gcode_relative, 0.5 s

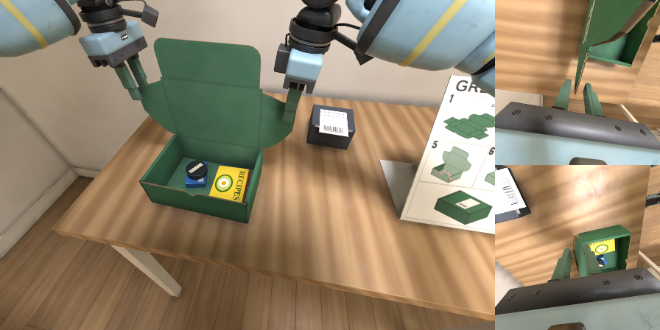R 562 -79 1060, 3 9 -100, -98 22 -1, 24. L 639 247 1061, -3 -10 -99, -97 24 0, 24. Base. Head 1 47. Camera 198 1 1297, 68 1 -74, 1 -100 0

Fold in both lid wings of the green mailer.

T1 G91 G1 X-0.1 Y0.3 Z-0.1 A0.0 B0.0 C0.0 S0.2
T2 G91 G1 X0.1 Y0.3 Z-0.6 A0.0 B0.0 C0.0 S0.4
